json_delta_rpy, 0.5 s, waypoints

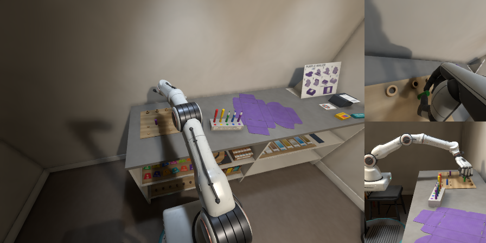R 868 -34 837, -7 -6 -100, 65 -76 0, 2, tips 25 47 154, 26 80 156, 9 61 100, -14 57 89, -30 56 80. Base. Camera 23 137 1519, 70 -17 -69, -24 -97 0

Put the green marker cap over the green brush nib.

{"arm": {"position": {"x": 0.8, "y": -0.9, "z": 54.4}, "rotation": {"roll": 0.1, "pitch": -0.2, "yaw": 0.1}, "grip": 0.00, "thumb": {"thumb_x": 0.7, "thumb_y": 5.5, "thumb_z": -1.6}, "index": {"index_x": 1.0, "index_y": -6.0, "index_z": -2.0}, "middle": {"middle_x": -0.1, "middle_y": 0.2, "middle_z": -7.4}, "ring": {"ring_x": -0.8, "ring_y": 1.1, "ring_z": -7.8}, "little": {"little_x": 0.1, "little_y": 1.8, "little_z": -5.6}}, "base": {"forward": -0.4, "left": 0.3, "turn_left": 0.0}}
